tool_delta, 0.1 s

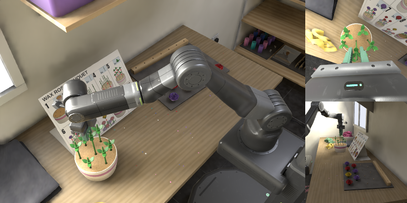R -245 938 650, 0 100 0, 21 -1 98, 22. Base. Camera 1988, 0 76 65, 100 0 0

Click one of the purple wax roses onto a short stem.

R499501472500500500500 B500500500
